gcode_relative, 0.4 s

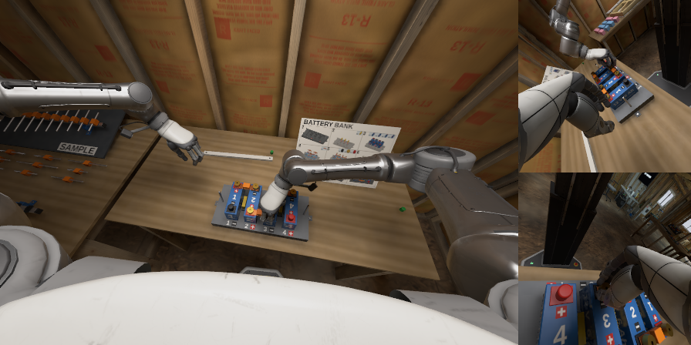R 375 -21 124, -1 0 -100, -79 61 0, 11, tips 16 35 133, 25 57 133, 8 68 136, -11 47 60. L 505 298 263, 0 0 -100, 20 98 0, 28, tips 15 -28 134, 26 -72 135, 7 -73 135, -11 -44 71. Base. Head 5 55. Camera 126 5 761, 57 5 -82, 9 -100 0

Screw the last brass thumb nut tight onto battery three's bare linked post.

T1 G91 G1 X0.0 Y0.0 Z0.0 A0.0 B0.0 C0.0 S13.3
T1 M100 (thumb) -3.0 -32.1 14.0
T1 M100 (index) 1.6 7.5 2.8
T1 M100 (middle) 2.5 22.8 10.6
T2 G91 G1 X0.0 Y0.0 Z0.0 A0.0 B0.0 C0.0 S28.3
